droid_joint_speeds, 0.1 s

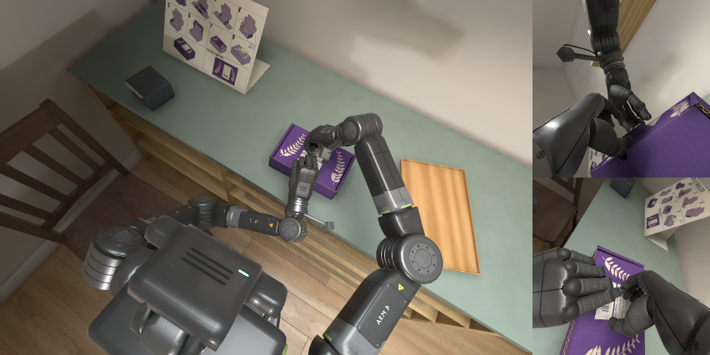R joints 102 16 -81 65 98 -75 -23, 597 -10 892, -6 -18 -98, 30 94 -19, 43, tips 15 17 125, 21 76 126, 4 75 126, -12 76 122, -27 78 110. L joints 48 1 -65 101 -67 -91 62, 560 4 902, 84 36 -41, -41 -8 -91, 16, tips 17 -24 125, 15 -67 126, 6 -43 74, -10 -40 66, -22 -39 60. Torso joints 173. Base. Camera 158 -49 1602, 37 17 -91, 53 -85 5

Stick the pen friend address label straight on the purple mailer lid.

[0.00, -0.01, 0.00, -0.03, 0.00, 0.00, -0.01, 0.49, 0.000, 0.000, 0.000, 0.000, 0.000, 0.000, 0.000, 0.000, 0.000, 0.000, 0.000, 0.000, 0.000, 0.000, 0.000, -0.09, 0.02, -0.05, 0.15, -0.09, -0.07, -0.08, 0.80, 0.000, 0.000, 0.000, 0.000, 0.000, 0.000, 0.000, 0.000, 0.000, 0.000, 0.000, 0.000, 0.000, 0.000, 0.000, 0.000, 0.000, 0.000, 0.00]
